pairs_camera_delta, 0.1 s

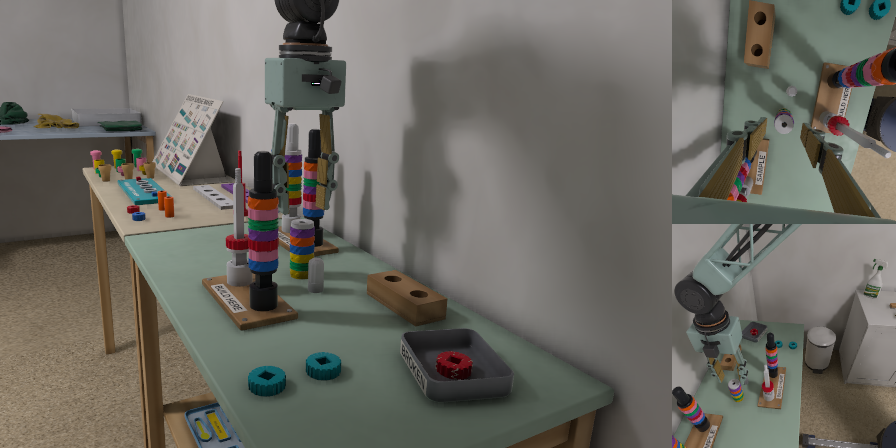R -60 -48 988, -3 96 28, -86 11 -49, 68. Camera 377, 3 -96 -27

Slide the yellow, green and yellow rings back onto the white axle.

position x=-1 y=+38 z=+11
